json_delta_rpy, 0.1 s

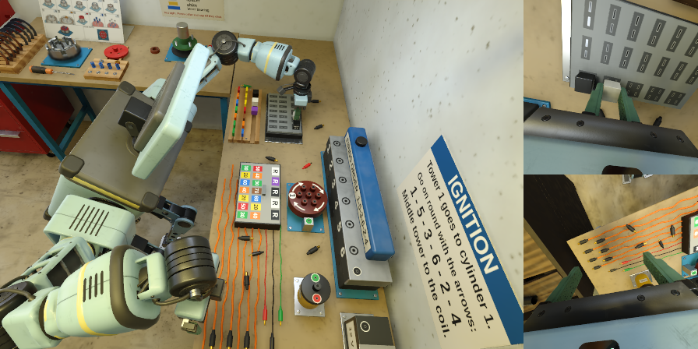R 440 -372 269, 0 0 -100, 0 100 0, 110. L 583 454 72, 1 0 -100, -14 99 0, 27. Base. Camera 543 -495 912, -5 58 -81, 98 17 6

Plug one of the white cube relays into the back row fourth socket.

{"left": {"grip": 0.00}}
